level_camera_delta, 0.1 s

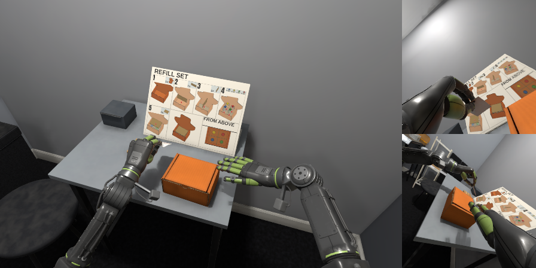R 155 631 463, -23 95 18, -78 -30 56, 30, tips 56 104 74, 27 143 97, 4 154 101, -17 145 97, -40 123 85. L -136 573 594, 28 45 85, -14 89 -43, 0, tips 15 -42 124, 24 -53 125, 6 -52 125, -10 -43 56, -22 -42 51. Base. Camera 1506, 2 65 76, 100 -3 0

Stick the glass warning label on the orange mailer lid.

R500500500500500500499t500500500i500500500m500501500 L542500465499501500501t501490496i499505498m500507497r500500500l501501501 B500500500
